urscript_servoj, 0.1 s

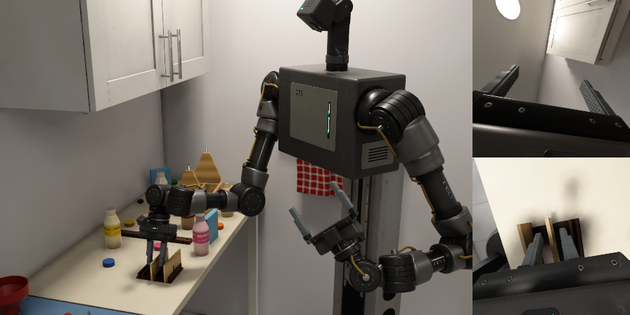R joints 19 -6 3 88 60 -98 75, 536 -253 57, 22 22 -95, 70 -71 0, 30. L joints -25 22 9 121 -31 63 111, 303 239 380, 26 -59 77, 56 -55 -62, 110. Torso joints 935. Base. Camera 1027 1170 824, -46 -84 -28, -87 49 -1
servoj([0.3341, -0.1034, 0.0543, 1.5298, 1.0488, -1.7039, 1.3010]) # right
rq_move(184) # right
servoj([-0.4407, 0.3779, 0.1573, 2.1084, -0.5415, 1.1043, 1.9451]) # left
rq_move(0) # left
set_torso([0.935])
set_base([0.000, 0.000, 0.0000])

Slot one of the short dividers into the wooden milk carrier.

servoj([0.3343, -0.1041, 0.0549, 1.5290, 1.0485, -1.7028, 1.3007]) # right
rq_move(254) # right
set_base([0.000, 0.000, 0.0005])
